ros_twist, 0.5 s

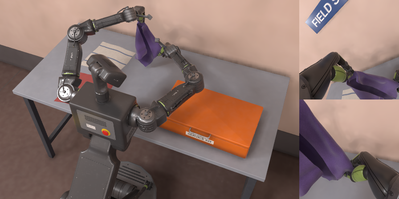R 653 -29 166, 8 57 -82, 100 -3 7, 0, tips 15 37 125, 24 50 126, 3 52 128, -13 47 122, -28 49 110. L 641 79 391, 36 4 -93, -92 -16 -36, 0, tips 12 -41 124, 21 -44 124, 4 -54 127, -13 -47 122, -28 -49 109. Base. Camera -876 -674 1562, 61 29 -74, 41 -91 -2

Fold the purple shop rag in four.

right_twist: {linear: {x: 0.030, y: -0.051, z: 0.088}, angular: {x: -0.41, y: -0.21, z: 0.01}}
right_gripper: {position: 0.000}
right_thumb: {thumb_x: 0.000, thumb_y: 0.000, thumb_z: 0.000}
right_index: {index_x: 0.000, index_y: 0.000, index_z: 0.000}
right_middle: {middle_x: 0.000, middle_y: 0.000, middle_z: 0.000}
right_ring: {ring_x: 0.000, ring_y: 0.000, ring_z: 0.000}
right_little: {little_x: 0.000, little_y: 0.000, little_z: 0.000}
left_twist: {linear: {x: 0.006, y: 0.096, z: -0.041}, angular: {x: -0.02, y: 0.01, z: -0.51}}
left_gripper: {position: 0.000}
left_thumb: {thumb_x: 0.000, thumb_y: 0.000, thumb_z: 0.000}
left_index: {index_x: 0.000, index_y: 0.000, index_z: 0.000}
left_middle: {middle_x: 0.000, middle_y: 0.000, middle_z: 0.000}
left_ring: {ring_x: 0.000, ring_y: 0.000, ring_z: 0.000}
left_little: {little_x: 0.000, little_y: 0.000, little_z: 0.000}
cmd_vel: {linear: {x: 0.000, y: 0.000}, angular: {z: 0.000}}
